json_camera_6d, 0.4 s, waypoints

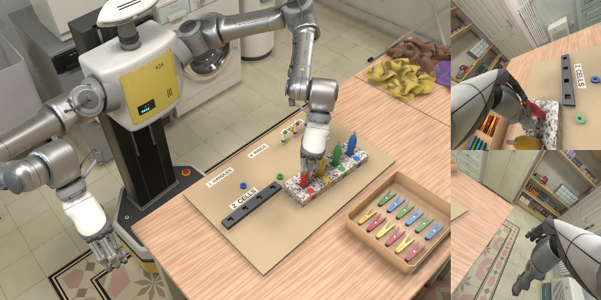R -272 215 953, 6 68 73, 57 58 -58, 104, tips 9 -10 133, 25 112 135, 7 113 135, -11 113 131. L 242 53 1220, 5 71 71, 26 -69 67, 8, tips 17 -32 122, 18 -65 124, 7 -48 72, -11 -44 65. Base. Camera 1076, -6 -68 -73
{"right": {"position": [-0.272, 0.215, 0.953], "rotation": [0.819, -0.455, 0.351, 0.571, 0.580, -0.581], "gripper": 0.104, "thumb": [0.009, -0.010, 0.133], "index": [0.025, 0.112, 0.135], "middle": [0.007, 0.113, 0.135], "ring": [-0.011, 0.113, 0.131]}, "left": {"position": [0.242, 0.053, 1.220], "rotation": [-0.965, -0.148, 0.215, 0.257, -0.693, 0.674], "gripper": 0.008, "thumb": [0.017, -0.032, 0.122], "index": [0.018, -0.065, 0.124], "middle": [0.007, -0.048, 0.072], "ring": [-0.011, -0.044, 0.065]}, "base": [0.000, 0.000, 0.000]}

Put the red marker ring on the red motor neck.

{"right": {"position": [-0.272, 0.215, 0.953], "rotation": [0.818, -0.455, 0.351, 0.571, 0.580, -0.580], "gripper": 0.104, "thumb": [0.009, -0.010, 0.133], "index": [0.025, 0.112, 0.135], "middle": [0.007, 0.113, 0.135], "ring": [-0.011, 0.113, 0.131]}, "left": {"position": [0.242, 0.053, 1.220], "rotation": [-0.970, -0.134, 0.202, 0.237, -0.697, 0.677], "gripper": 0.011, "thumb": [0.017, -0.030, 0.122], "index": [0.018, -0.067, 0.124], "middle": [0.007, -0.047, 0.073], "ring": [-0.011, -0.044, 0.065]}, "base": [0.000, 0.000, 0.000]}
